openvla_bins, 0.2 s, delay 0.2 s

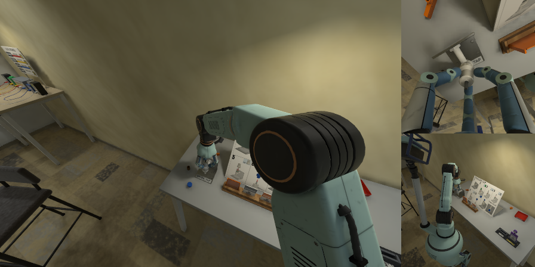R 26 152 676, 0 77 64, 11 64 -76, 28, tips 0 -24 147, 19 10 146, -18 11 146. Base. Camera 666, 0 -76 -65

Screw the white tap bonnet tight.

128 128 128 128 129 129 39 128 132 128 124 126 128 131 126 128 128 128 128
